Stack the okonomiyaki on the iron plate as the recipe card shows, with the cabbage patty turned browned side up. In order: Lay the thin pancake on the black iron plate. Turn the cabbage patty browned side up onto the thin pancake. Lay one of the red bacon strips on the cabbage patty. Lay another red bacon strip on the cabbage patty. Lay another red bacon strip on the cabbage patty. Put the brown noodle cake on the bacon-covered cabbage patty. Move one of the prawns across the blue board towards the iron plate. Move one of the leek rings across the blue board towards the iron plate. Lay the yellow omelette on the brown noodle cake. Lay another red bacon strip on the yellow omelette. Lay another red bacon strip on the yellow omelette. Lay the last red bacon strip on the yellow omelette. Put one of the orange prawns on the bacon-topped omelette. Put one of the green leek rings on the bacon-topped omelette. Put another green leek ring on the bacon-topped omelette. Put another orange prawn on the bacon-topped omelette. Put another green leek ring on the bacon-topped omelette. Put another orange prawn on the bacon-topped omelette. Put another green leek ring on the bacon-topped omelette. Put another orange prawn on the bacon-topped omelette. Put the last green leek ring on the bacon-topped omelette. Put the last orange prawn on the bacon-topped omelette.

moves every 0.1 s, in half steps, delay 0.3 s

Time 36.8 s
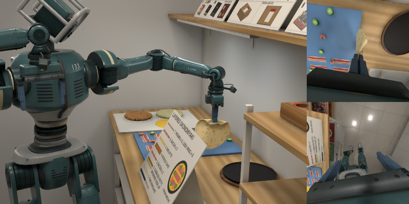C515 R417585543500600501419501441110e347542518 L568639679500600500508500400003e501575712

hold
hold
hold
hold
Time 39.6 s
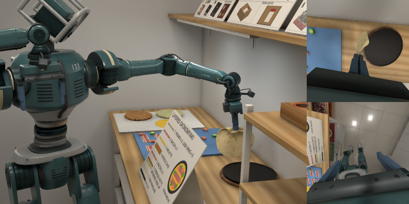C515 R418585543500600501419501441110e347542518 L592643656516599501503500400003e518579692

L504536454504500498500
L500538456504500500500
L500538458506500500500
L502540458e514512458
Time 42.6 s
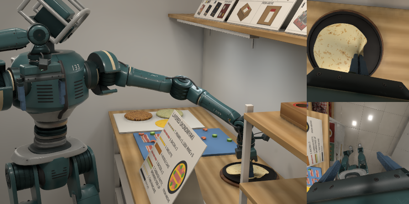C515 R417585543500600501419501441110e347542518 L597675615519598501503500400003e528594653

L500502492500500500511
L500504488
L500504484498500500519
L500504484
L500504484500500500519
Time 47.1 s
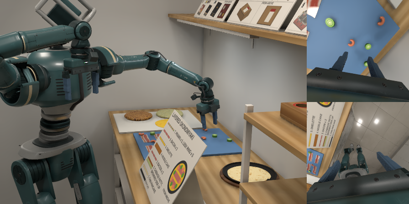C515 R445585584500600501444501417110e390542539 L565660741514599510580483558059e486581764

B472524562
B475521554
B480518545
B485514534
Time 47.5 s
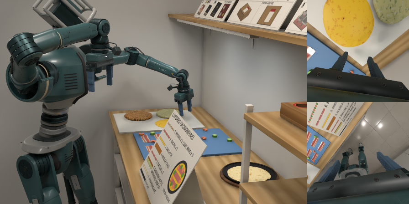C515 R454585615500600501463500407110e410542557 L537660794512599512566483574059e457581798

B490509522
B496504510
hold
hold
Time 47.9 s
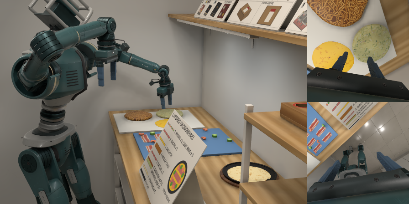C515 R456585633500600500475500403110e418542569 L516660821510599513556483581059e438581813

hold
hold
L503526497
L505554494
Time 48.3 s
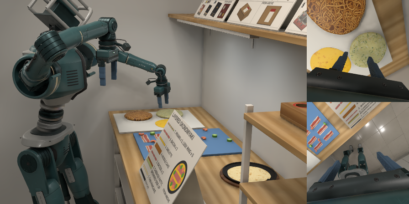C515 R457585634500600501476501403110e419542569 L514660822510599514555483582059e438581813

L504564493
L504558495
L501544498500498500500
L498530499500498500494
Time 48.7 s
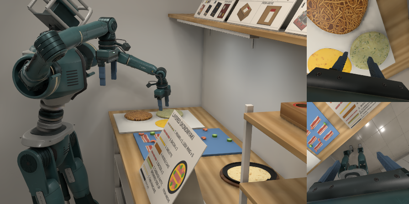C515 R456585634500600501476501403110e419542569 L515667822510599514555483582059e442583811

L498518499
L500510500
L500508500500502500494
hold
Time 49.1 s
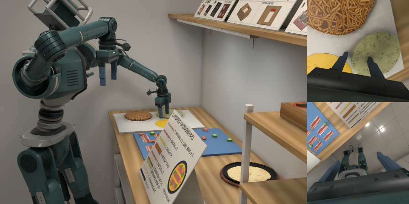C515 R456585634500600501476501403110e419542569 L515676821509599514554483582054e445586810

L500506500500500500494
hold
L500506500499500502494
hold
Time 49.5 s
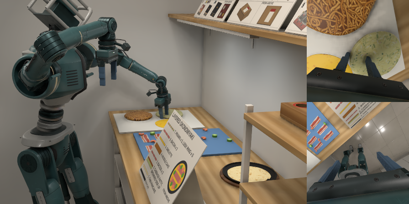C515 R456585634500600501476501403110e419542569 L515676821510598514554483582043e445586810

L498504499499500502494
hold
L498504499500500500494
hold
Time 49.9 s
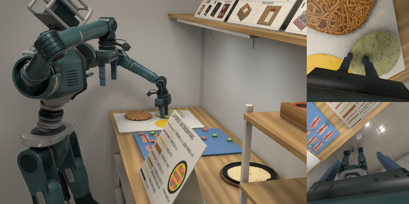C515 R456585634500600501476501403110e419542569 L516677821510599514554483582033e445586810

L498504499499502502494
hold
L498504499499500502494
hold
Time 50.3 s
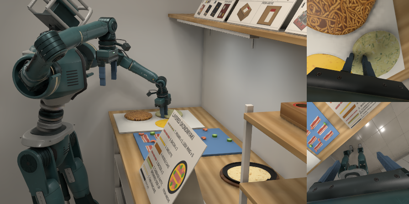C515 R456585634500600501476501403110e419542569 L516677821510598514554482582023e445586810

L498504499499500502494
hold
L498506499499500502496
hold
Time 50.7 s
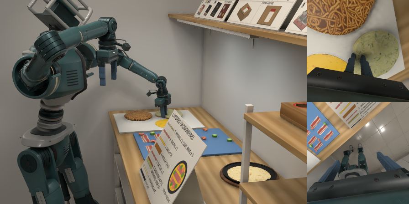C515 R456585634500600501476501403110e419542569 L516676821510598514554483582013e445586810

L498504499500500500497
hold
L498504499499502502497
hold
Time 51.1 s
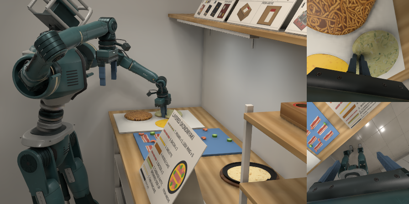C515 R456585634500600501476501403110e419542569 L516677821510598514554483582005e445586810

hold
L502476504
L505446509
L510424513
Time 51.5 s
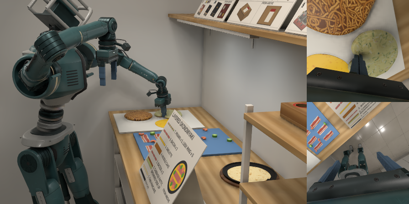C515 R456585634500600501476501403110e419542569 L516676821510598514554482582001e445586810

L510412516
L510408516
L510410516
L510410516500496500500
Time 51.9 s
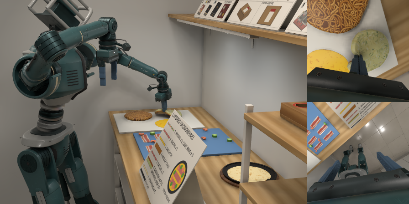C515 R456585634500600501476501403110e419542569 L517664824510599514555483582001e441582812

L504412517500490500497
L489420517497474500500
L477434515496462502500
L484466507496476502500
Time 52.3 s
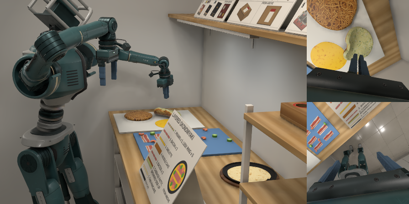C515 R456585634500600501476501403110e419542569 L519644827510599514553483583000e439580812

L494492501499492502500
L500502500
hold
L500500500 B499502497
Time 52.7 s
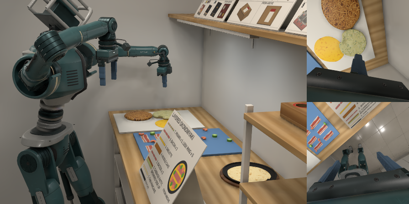C515 R456585634500600501476501403110e419542569 L515632830507599513537486592000e437579813

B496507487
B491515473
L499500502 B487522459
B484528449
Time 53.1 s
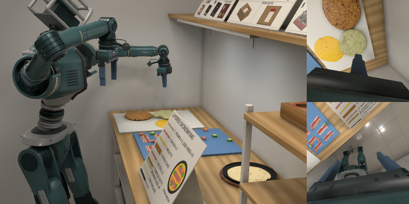C515 R456585634500600501475501403110e416542570 L516632829506599513537486592000e439579814

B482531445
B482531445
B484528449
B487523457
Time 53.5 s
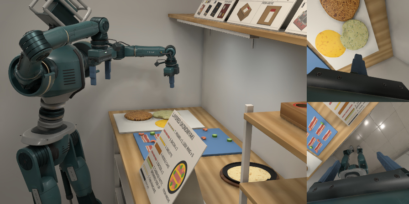C515 R445585637500600501463501407110e396542580 L531632822508599512549486586000e454579817

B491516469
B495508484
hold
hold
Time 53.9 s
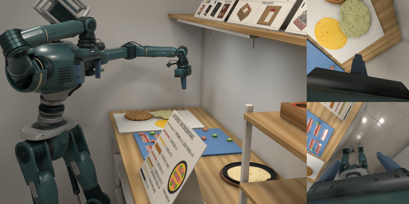C515 R434585642500600501450501414110e378542591 L546632813510599511561486578000e468579819

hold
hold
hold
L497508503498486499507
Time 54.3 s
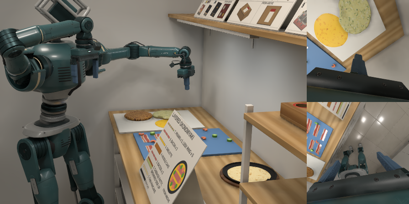C515 R433585642500600501448501414110e377542592 L547632811510599511562486577000e468579819

L491516505497470501514
L487524510495458502500
L485530511496448500512
L482532512496442500500
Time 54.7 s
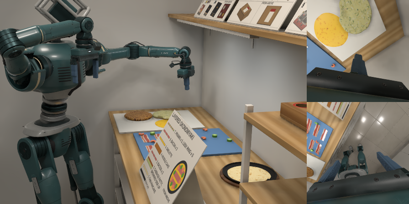C515 R433585642500600501448501414110e377542592 L547634812509599510556486582006e468579819

L483534510495440502510
L482534512497438503500
L482534512499438502510
L484532513499438502500
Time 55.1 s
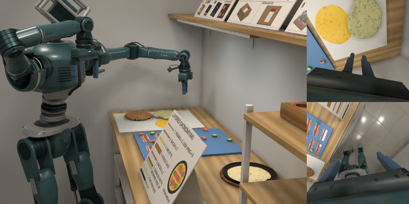C515 R433585642500600501448501414110e377542592 L543640814504600509519490598027e467579820

L482532512499438502510
L482534512501440503500
L482532512501440503510
L482532512503438503500
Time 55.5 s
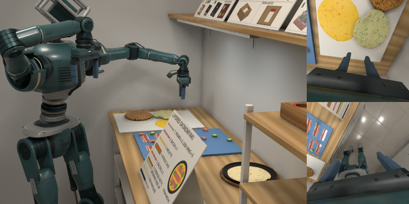C515 R433585642500600501448501414110e377542592 L540648817498600508472492596046e467580820

L484532513503438503508
L485532511504442502500
L485528511506448502504
L488522508504460502500
